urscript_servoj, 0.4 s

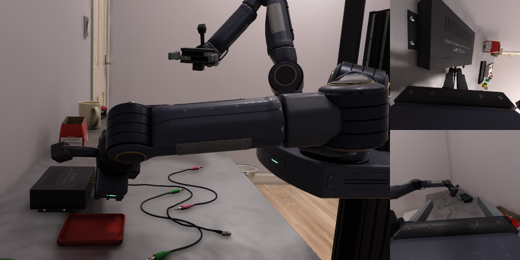R joints 26 8 6 128 78 70 38, 397 -119 1074, 40 91 -7, 92 -40 1, 110. L joints 56 76 72 64 144 -65 -2, 607 277 823, 26 -77 -59, 0 -61 79, 7. Torso joints 468. Camera 537 958 1058, -15 -97 -18, -99 14 6
servoj([0.4500, 0.1378, 0.1040, 2.2422, 1.3539, 1.2146, 0.6637]) # right
rq_move(0) # right
servoj([0.9848, 1.3348, 1.2553, 1.1255, 2.5055, -1.1268, -0.0380]) # left
rq_move(238) # left
set_torso([0.468])

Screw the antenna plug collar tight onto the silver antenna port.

servoj([0.4501, 0.1431, 0.1037, 2.2406, 1.3543, 1.2137, 0.6607]) # right
servoj([0.7504, 1.0388, 0.9638, 1.3528, 2.0963, -0.9795, 0.3602]) # left
rq_move(254) # left
set_torso([0.469])
